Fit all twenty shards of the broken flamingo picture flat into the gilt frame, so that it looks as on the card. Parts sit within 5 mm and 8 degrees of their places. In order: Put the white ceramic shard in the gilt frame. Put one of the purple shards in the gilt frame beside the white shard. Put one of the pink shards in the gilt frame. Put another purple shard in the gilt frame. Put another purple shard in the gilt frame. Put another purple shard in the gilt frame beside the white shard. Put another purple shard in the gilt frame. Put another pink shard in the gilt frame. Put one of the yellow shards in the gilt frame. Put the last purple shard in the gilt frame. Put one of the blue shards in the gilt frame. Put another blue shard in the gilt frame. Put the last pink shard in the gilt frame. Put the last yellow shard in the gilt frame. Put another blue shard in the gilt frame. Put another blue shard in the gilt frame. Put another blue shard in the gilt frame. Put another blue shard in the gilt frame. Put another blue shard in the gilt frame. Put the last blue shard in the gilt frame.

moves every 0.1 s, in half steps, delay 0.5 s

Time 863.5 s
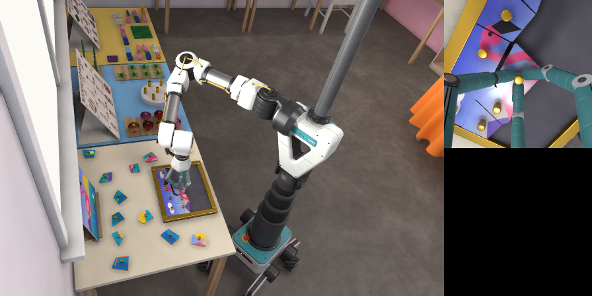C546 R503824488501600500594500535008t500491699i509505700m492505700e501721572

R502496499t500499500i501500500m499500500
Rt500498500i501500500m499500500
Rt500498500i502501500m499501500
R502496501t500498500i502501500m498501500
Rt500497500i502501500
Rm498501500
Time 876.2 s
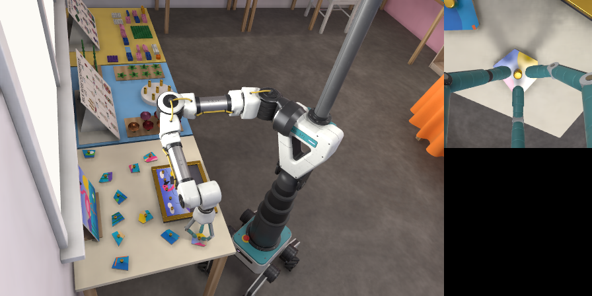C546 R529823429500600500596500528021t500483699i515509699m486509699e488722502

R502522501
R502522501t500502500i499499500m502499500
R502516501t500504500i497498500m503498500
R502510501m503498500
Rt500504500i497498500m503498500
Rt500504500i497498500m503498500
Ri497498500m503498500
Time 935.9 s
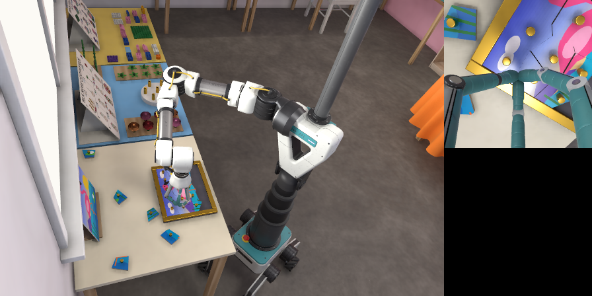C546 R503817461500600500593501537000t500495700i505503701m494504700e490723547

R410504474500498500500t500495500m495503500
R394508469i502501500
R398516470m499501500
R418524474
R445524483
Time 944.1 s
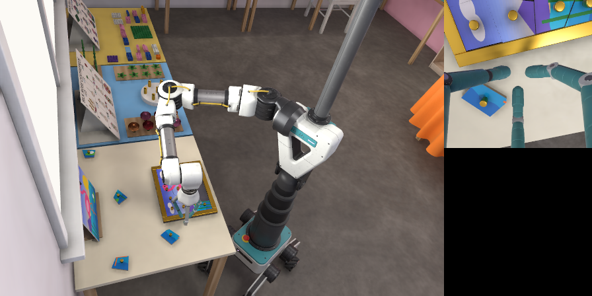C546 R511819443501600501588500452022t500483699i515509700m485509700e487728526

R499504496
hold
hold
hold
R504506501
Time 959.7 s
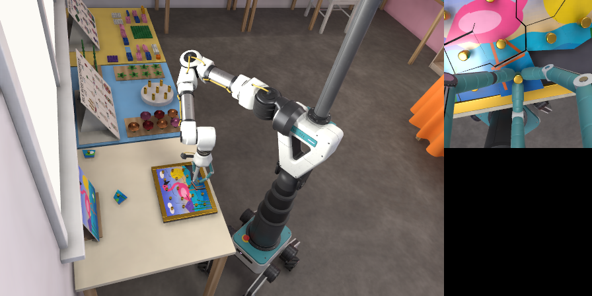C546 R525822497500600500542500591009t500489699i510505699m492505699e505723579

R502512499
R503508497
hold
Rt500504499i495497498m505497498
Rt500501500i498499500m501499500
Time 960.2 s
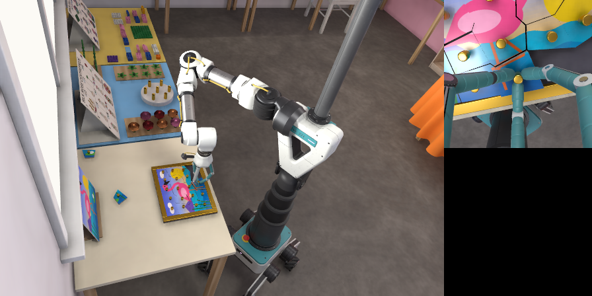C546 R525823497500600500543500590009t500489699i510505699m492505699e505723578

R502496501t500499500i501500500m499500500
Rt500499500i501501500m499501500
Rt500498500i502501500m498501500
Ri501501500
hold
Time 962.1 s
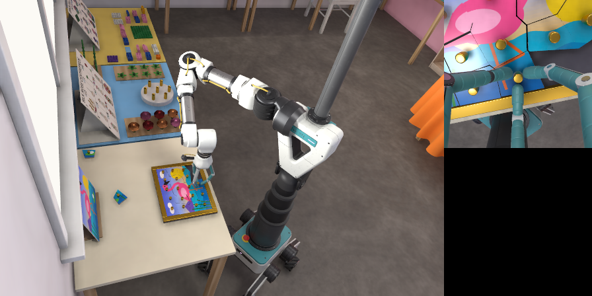C546 R525825496499600500543500590016t500485699i512507700m487507700e504723577

R431488517499550498500
R398496526499574498500
R375498533499592496500
R358498536497606495500
R351498538497612497500
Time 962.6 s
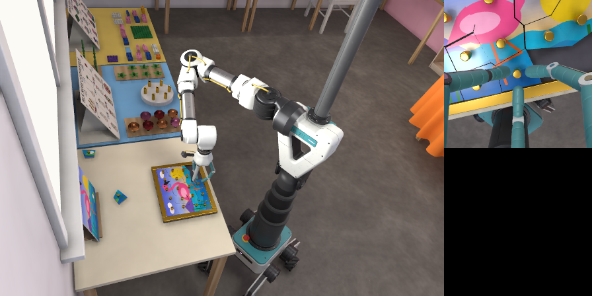C546 R524820497500600500546500589022t500482699i515509700m485509700e506722580

R349496538497612497500
R349496538496612499500
R351496538496612499500
R353496539496612501500
R353496537494610500500
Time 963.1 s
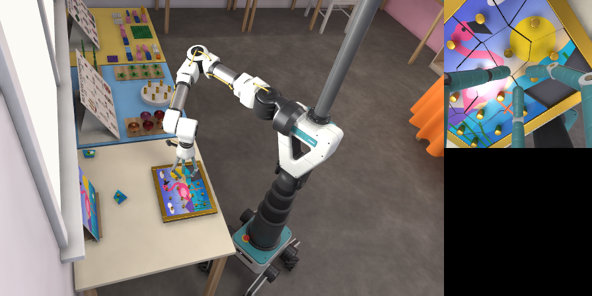C546 R504819502503600499584499555022t500482699i515509700m485509700e512720587

R353498537495610503500
R353498537495610503500
R353496537495612505500
R353496537495612505500
R353496537497612505500
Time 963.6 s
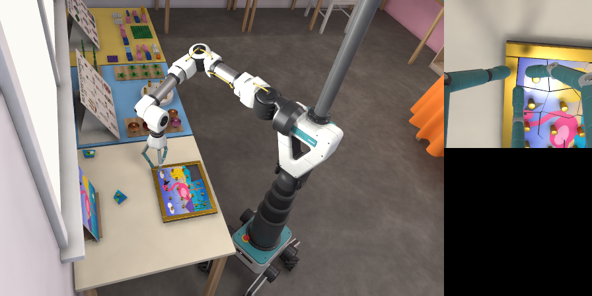C546 R476819509503600494599497486022t500482699i515509700m485509700e513719589

R354496535497612505500e451510435
R354496533498612506500e449508422
R354494533498612508500e441506405
R356496534500608508500
R374502528502596509500
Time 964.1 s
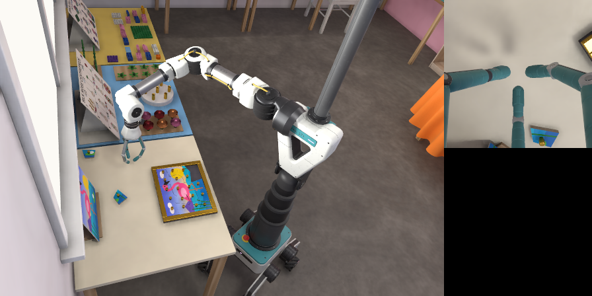C546 R442819518495599491553495416022t500482699i515509700m485509700e508721583

R399510522502578507500
R434516515502554507500
R460516510501534504500
R482510505501518504500
hold
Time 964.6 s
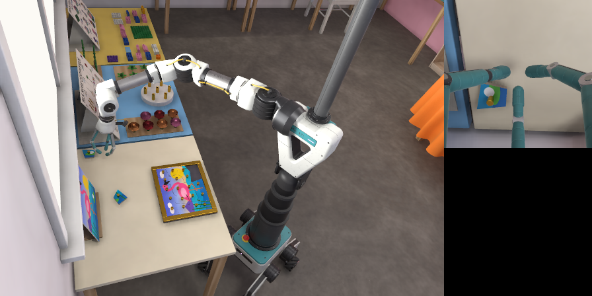C546 R411819526488599496478493403022t500482699i515509700m485509700e498722567

hold
hold
hold
R504506499
R502516499
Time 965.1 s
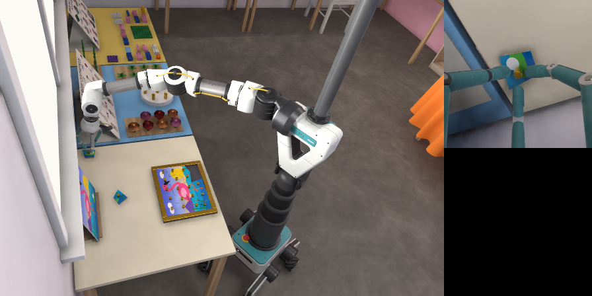C546 R395822530485599502442493419022t500482699i515509700m485509700e491727551

R500522500
R500522500t500502500i497498500m503498500
R502516501t500504500i495497500m505497500
R504508501500500500500t500504500
Rt500504500i495497500m505497500
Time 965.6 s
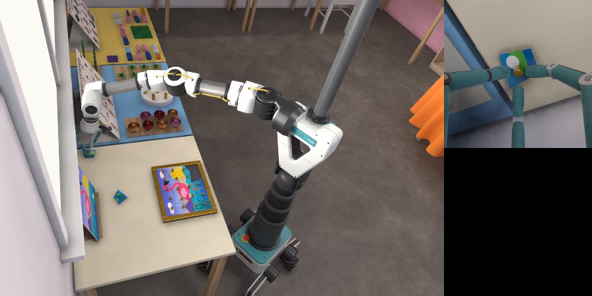C546 R394823530484599503441493419022t500482699i515509700m485509700e491727551

Rt500504501i495497500m505497500
R506496500t500501500i499500500m505497500
Ri498499499m501499499
Rt500505498i493495497m506496497
Rt500510497i487492495m511493495
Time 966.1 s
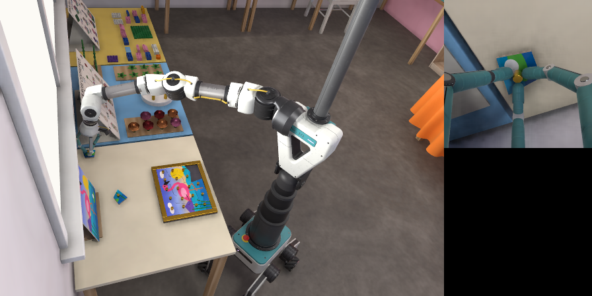C546 R394828530484599503441493419013t500486699i511506700m490506700e491730547

R508488500t500508497i490493496m509495496
R510472501m509495496
R515454498500498500500
R523444498500496500500i490493496
R541444494500488500500t500508498
R567450491500478500500m509494497
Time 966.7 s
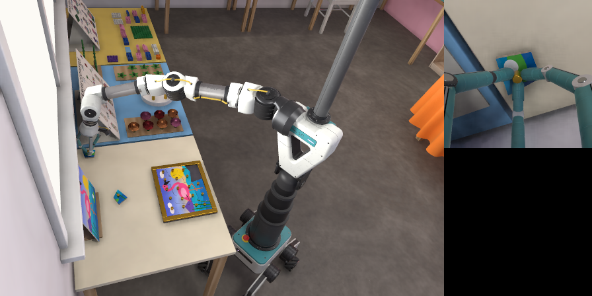C546 R394828530484599503441493419008t500488699i509505700m493504699e490731547

R599462487499466498500m509494496
R631476484499454498500
R652488481499446498500
R663494478501442496500
R668496477501440496500
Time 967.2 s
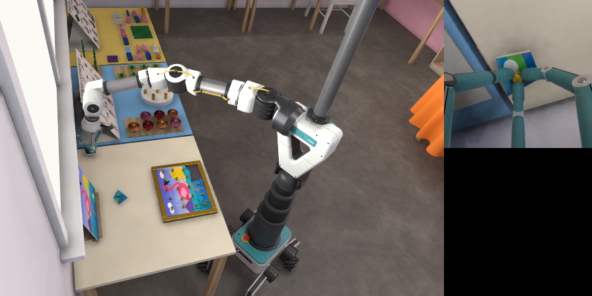C546 R396821529484599503443493418008t500488699i509505700m493504699e492725554

R668496475501440496500
R668498477499440496500
R666498476499440496500
R666498476501440496500
R666498476501440496500e556506552
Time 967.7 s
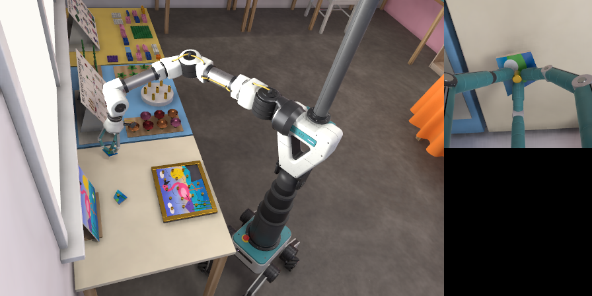C546 R424816525484599497475493403007t500488699i509505700m493504699e504721577

R666498476501440496500e555508548
R666498476501440496500e551510541
R666496476501440496500e545502533
R666498476501440496500t500509497i490492495e542498530
R666498476501440496500e535496524
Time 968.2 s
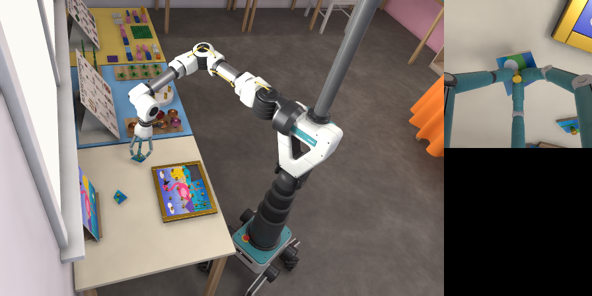C546 R457816520487599492517494402007t500488699i509505700m493504699e518720593

R664498476503440497500e526498519
R651496477502444499500e516494510
R629496481502452499500e509496506
R597502485501466498500
R567510491501478498500
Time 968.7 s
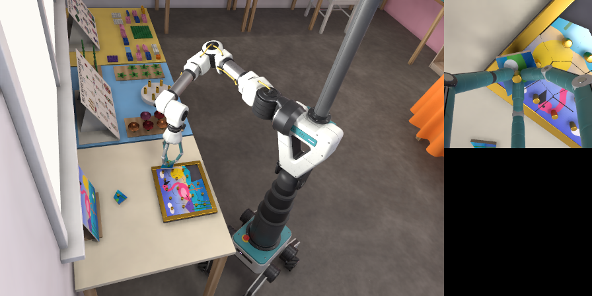C546 R491816514493599489556495417007t500488699i509505699m493504699e528720601

R539520494501486498500
R519528497
R509526498
R504518499
hold
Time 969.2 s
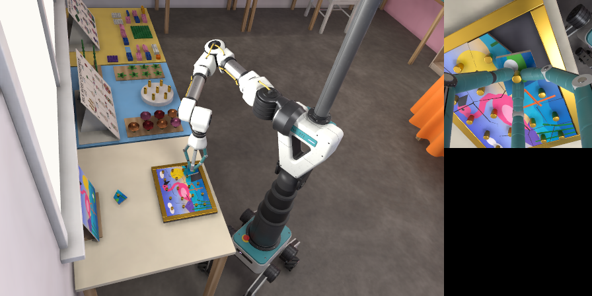C546 R518817510497599489580496441007t500488699i509505699m493504699e531720603

hold
hold
R503498497500504500500
R504500493500506500500
R504504493
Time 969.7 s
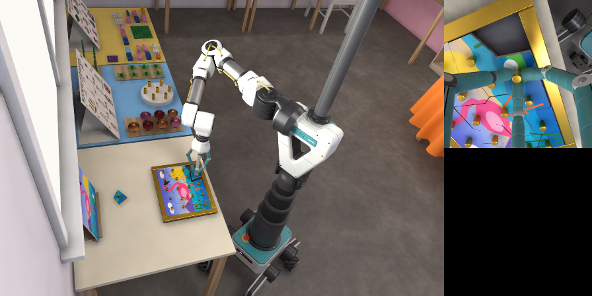C546 R521821509498599489583495444007t500488699i509505699m493504699e528720601

R503510495
R502514499
R502516499
R503514497
R503508495
R503504497
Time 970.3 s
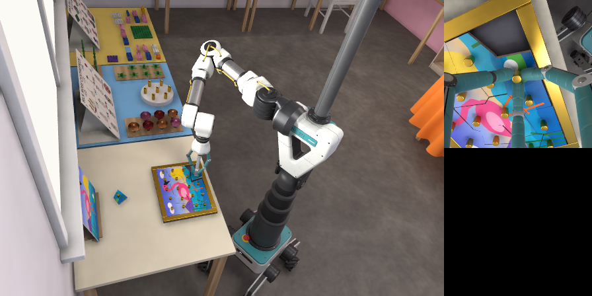C546 R521822509498599489582495442007t500488699i509505699m493504699e527720600

Rt500507497i493494497m506495497
R502498499t500502499i498498499m502498499
R502496499t500499500i501500500m499500500
Rt500499500i501501500m499501500
Rt500498500i501501500m498501500
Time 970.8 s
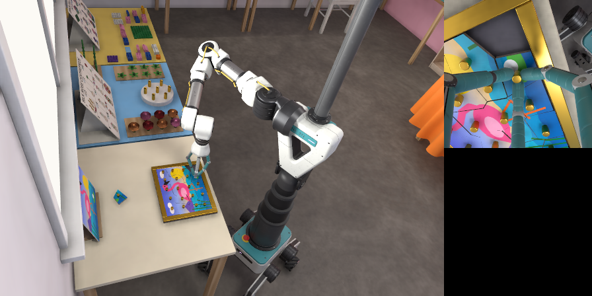C546 R521825508498599489581495442007t500488699i509505699m493504699e525720598

Rt500498500i501501500
Rm499501500
Rt500500501i502501500m497502500
Rt500501500m497502500
R504488501t500498500i504502500m495503500
R503472503m496502500
R499462502t500498500
R490460497
R471470486
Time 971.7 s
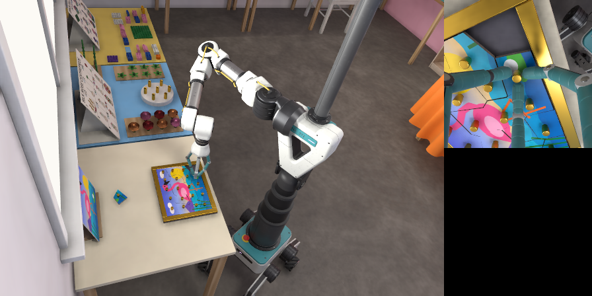C546 R521825508498599489581495442015t500485700i512507700m490506699e524720598

R445482473502500501500
R414492458504500501500
R385496444504500499500
R363498434506500500500
R351496429506500500500
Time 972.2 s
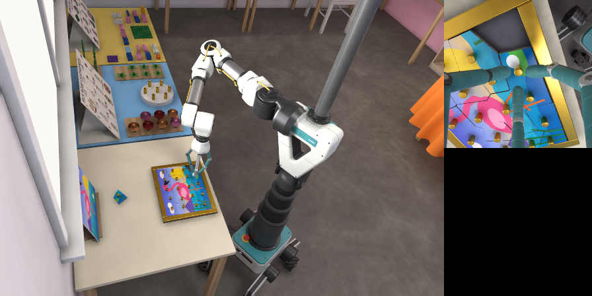C546 R521820508498599489581495442022t500483699i515509700m485509699e527719600

R348496428506500500500
R348496428
R348496428504500501500e430502398
R350496428506498502500e434498391
R348496428
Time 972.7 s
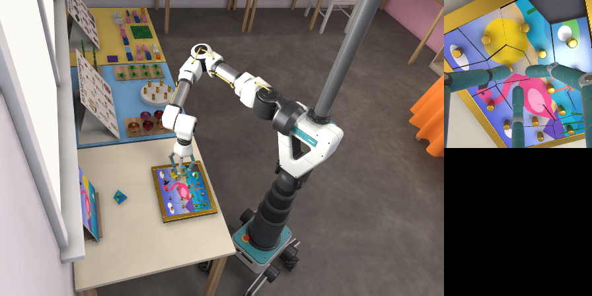C546 R500819499499600492581496442022t500483699i515509700m485509699e516720591

R350496428506498502500
R360502435506500502500
R382512445
R413520460503500503500
R445524475
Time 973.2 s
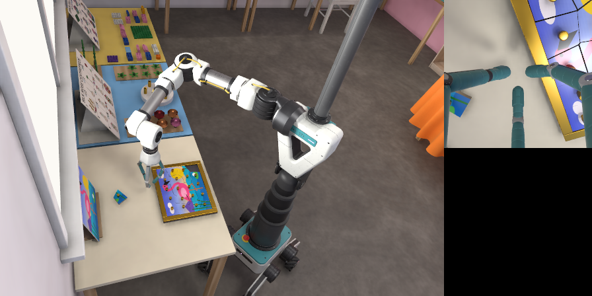C546 R468819485501600496582497442022t500483699i515509700m485509699e500721570

R469518485
hold
hold
hold
hold
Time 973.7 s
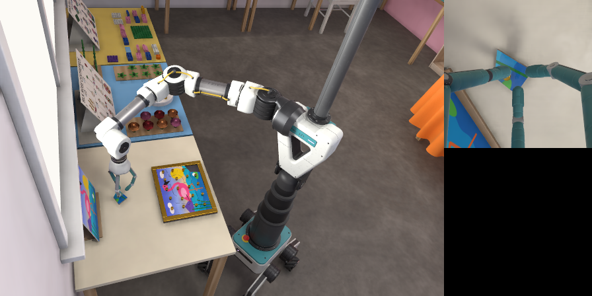C546 R442821474501600500582499443022t500483699i515509700m485509699e490723547

hold
hold
R504506501
R504516501
R502522501
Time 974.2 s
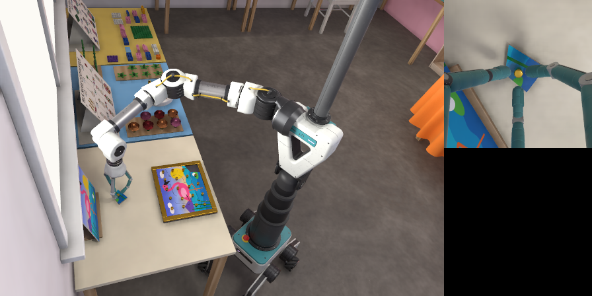C546 R439823472500600500582500443022t500483699i515509700m485509699e489724543

R502522501t500503500i497498500m502499500
R502514501t500505500i495497500m504498500
R504508501t500505500
Rt500505500i495497500m504498500
R504500499t500505500i495497500m504497500
Rt500505500i495497500m504497500
Rt500502499i497498498m502499499
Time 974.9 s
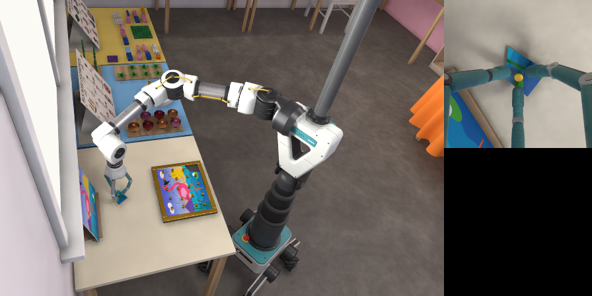C546 R439826472500600500582500443021t500483699i515509700m485509699e489726542

Rt500506497i492495496m507496497
Rt500509496i488493494m511494495
R502488501t500507497i490495496m509495496
R502472501t500505498i492496497m507496497
R506456502
R513446506500496500500
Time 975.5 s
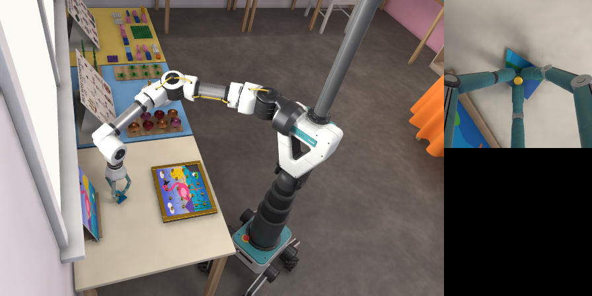C546 R439828472500600500582500443009t500490700i509505701m490506700e489726542

R529448516500492500500e505476528
R548454530500484500500
R575466545500474500500
R599478562500466500500
R617490573500460500500
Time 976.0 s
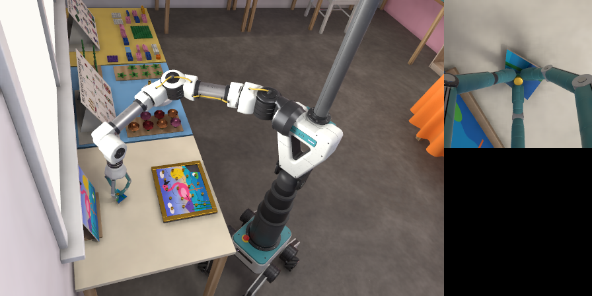C546 R439825472500600500582500443008t500490699i509505699m490506699e489725543

R626496578501456498500
R630496579502454499500
R630496579502454499500t500506499i491495497m509496497
R630496579501456498500i492495497m508496497
R630498579501456498500
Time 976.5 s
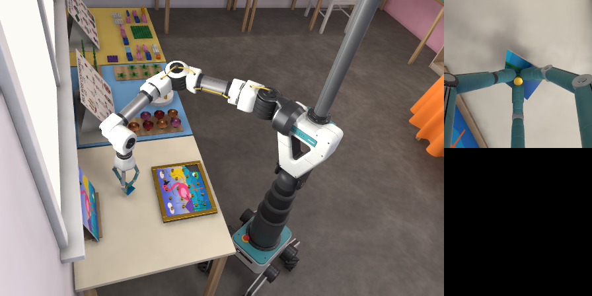C546 R449817479499600499589500454008t500490699i509505699m490506699e492721555

R628498578501456498500t500505498
R628498578501456498500e579502590
R628498578501456498500e586504589
R628498578501454498500e592502587
R619496572501458498500e591498576
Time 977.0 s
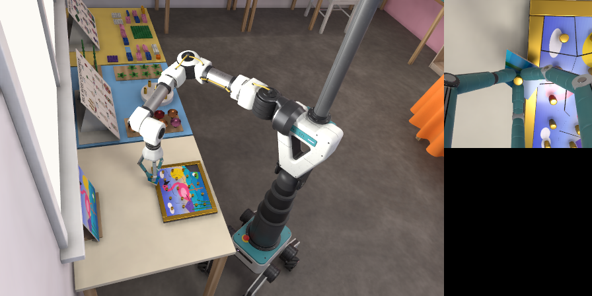C546 R475817494499600500599501484008t500490699i509505700m490506699e503721576

R602496561501464498500e582492564
R579502546502474499500e562494546
R552510531502482499500
R531520517
R514528508
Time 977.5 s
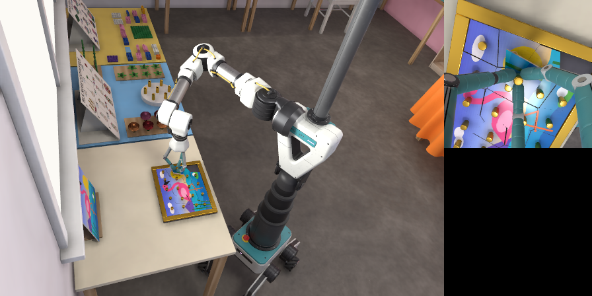C546 R498817509499600499599501512008t500490699i509505700m490506699e520721594

R508526502
R502518501
hold
hold
Ri492496497m507496497
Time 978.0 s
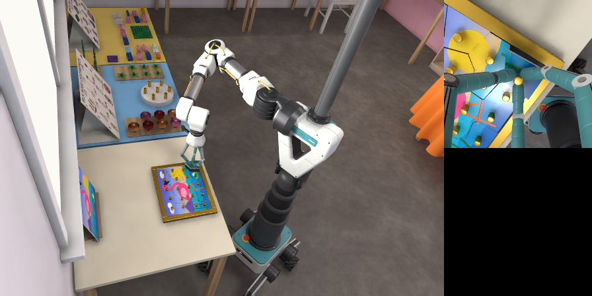C546 R516818519500600500594500533008t500490699i509505700m490506699e531720603

hold
hold
hold
hold
R501496496
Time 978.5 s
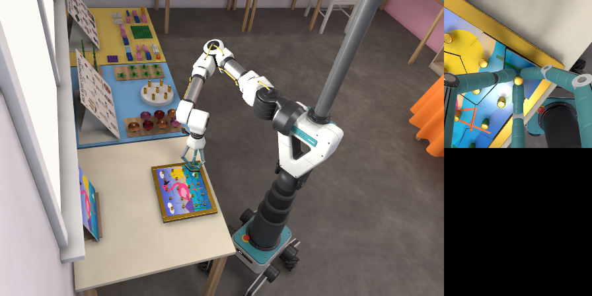C546 R517822520500600500594500534008t500490699i509505700m490506699e530720602

hold
hold
R502498499
hold
hold
R502502501499502502500
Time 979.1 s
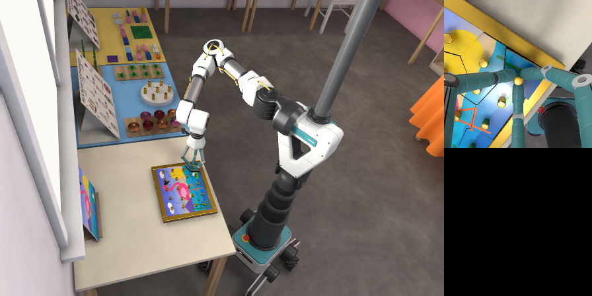C546 R517822520500600500594500534008t500490699i509505700m490506699e530720602

R502506501499506502500
R502512501
R502516501
R502514499
R502508499t500504499i494497498m505497498
Rt500501499i498499499m502499499
R502496501t500499500i501500500m499500500
Rt500499500i501501500m499501500
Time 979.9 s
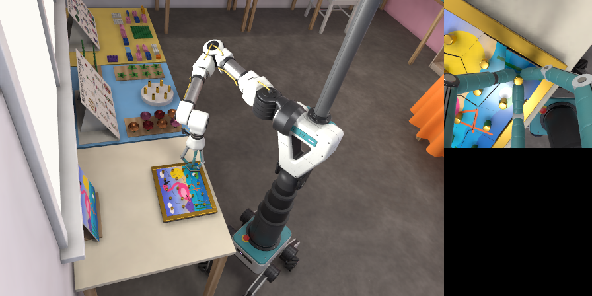C546 R516823520500600500595500532008t500490699i509505700m490506699e530720602

Rt500498500i502501500m498501500
Rt500498500
hold
R502498499t500498500i502501500
Ri501501500
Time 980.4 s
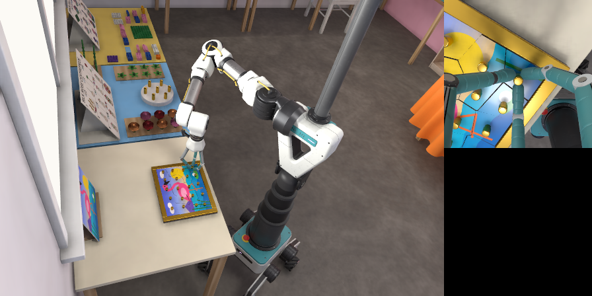C546 R516825520500600500595500531010t500489699i510505700m490506699e529720601

R502488499t500496500i503502500m497501500
R502474499
R503448497t500494500i505503499m495503500e526500519
R502424492i504502500e526504517
R500398485t500495500i505503500m496503500e523508515
R498380477t500492500i508504500m493504500
R494368469t500487500i511507500m489506500
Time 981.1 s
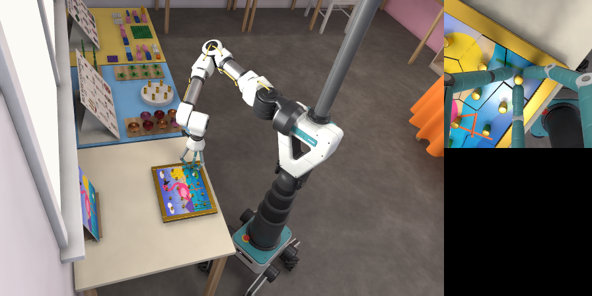C546 R516825520500600500595500531017t500485699i513507700m487508699e529720601

R494362461t500484500i514508500m485508500
R493370459t500483500i515509500m484509500
R493388463501500498500t500483500i516509500m484509500
R496416470t500483500i516509500m485509500
R497444479t500483500i516509500m485509500
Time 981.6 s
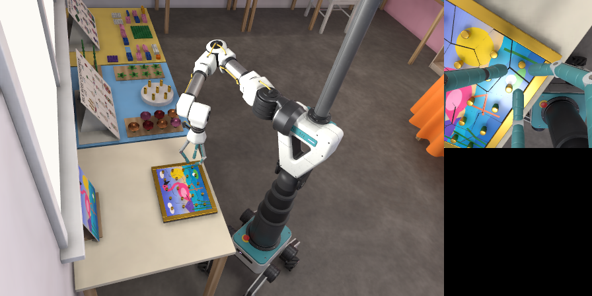C546 R516809518499600500595501531033t500477699i520511699m480512699e532720604

R499466487t500483500i515509500m485509500
Rt500483500i515509500m484509500
Rt500483500i515509500m484509500
Rt500483500i516509500m484509500
Rt500483500i515509500m485509500
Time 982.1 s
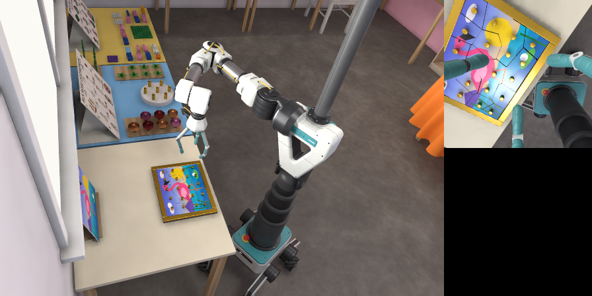C546 R514785511500600500595500531087t500450699i543525700m457525699e525720598

Rt500484500i515509500m485509500
Rt500488500i511506500m489506500
Rt500493500
R504498499
hold
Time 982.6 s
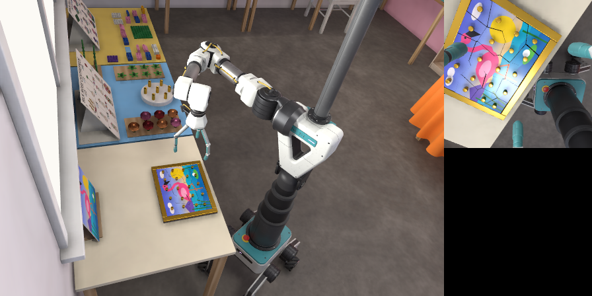C546 R513781509500600500595500531144t500422700i567539700m432539700e522719597

hold
R504498501
hold
hold
hold
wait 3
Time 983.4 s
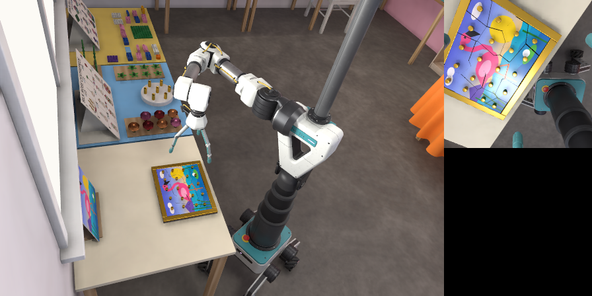C546 R514781509500600500595500531175t500403699i584548700m416548700e522719596

hold
hold
hold
hold
hold
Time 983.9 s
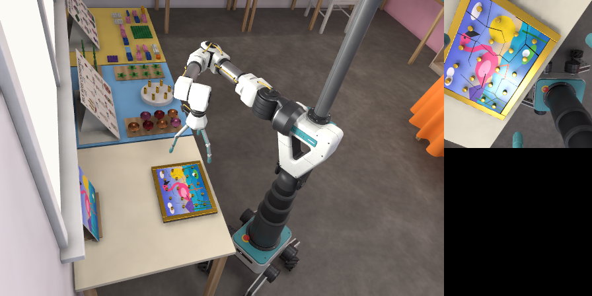C546 R514781509500600500595500531175t500403699i584548700m416548700e522719597

hold
hold
hold
hold
hold
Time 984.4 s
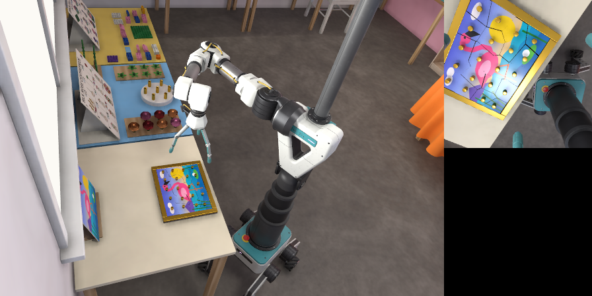C546 R514781509500600500595500531175t500403699i584548700m416548700e522719597

done
